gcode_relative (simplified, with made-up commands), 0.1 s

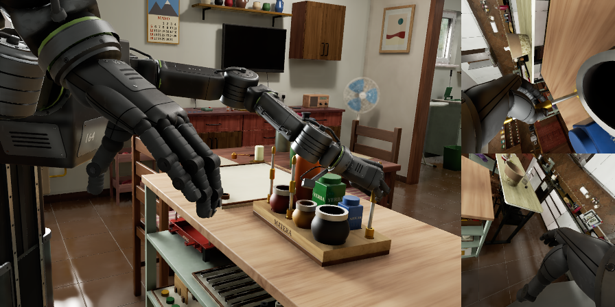R 355 -424 313, 2 1 -100, 98 -18 2, 81, tips 13 -17 100, 18 95 101, 3 95 102, -10 96 99, -24 93 82. L 692 176 148, 48 63 -61, -79 61 1, 9, tips 14 -27 104, 21 -49 106, 5 -49 106, -8 -36 47, -18 -35 43. Base. Camera 458 -749 426, -11 97 -21, 99 12 4

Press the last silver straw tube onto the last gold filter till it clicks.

T2 G91 G1 X0.2 Y0.1 Z1.8 A0.0 B0.0 C0.0 S0.0
